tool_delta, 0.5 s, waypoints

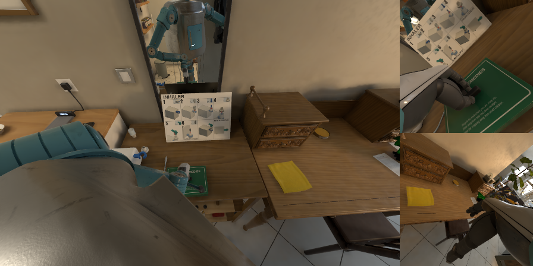R 555 344 -16, 0 100 0, 67 0 74, 96, tips 15 -12 123, 21 106 124, 4 106 125. L -68 641 281, -1 100 1, 4 1 -100, 9, tips 15 -34 124, 20 -58 125, 4 -58 125. Base. Head 42 48. Camera 688, 0 74 67, 100 0 0

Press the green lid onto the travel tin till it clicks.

R500500500 L500500493500500500491t502482493i500512495m501507497 B500500500
